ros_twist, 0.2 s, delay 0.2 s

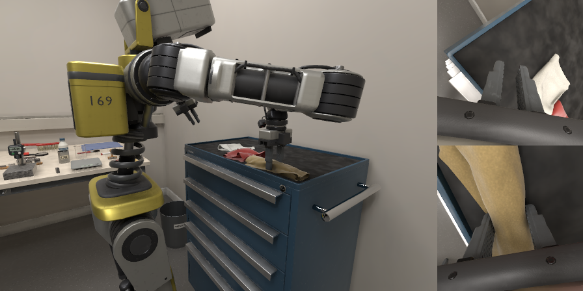R 413 -176 411, 0 0 -100, 100 1 0, 40. L 373 305 525, 57 3 -82, 62 -67 40, 18. Base. Camera -117 -626 614, 55 81 -20, 83 -56 0

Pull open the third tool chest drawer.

right_twist: {linear: {x: 0.002, y: 0.000, z: 0.000}, angular: {x: 0.00, y: 0.00, z: 0.00}}
right_gripper: {position: 0.035}
left_twist: {linear: {x: 0.000, y: 0.000, z: 0.000}, angular: {x: 0.00, y: 0.00, z: 0.00}}
left_gripper: {position: 0.018}
cmd_vel: {linear: {x: 0.000, y: 0.000}, angular: {z: 0.00}}
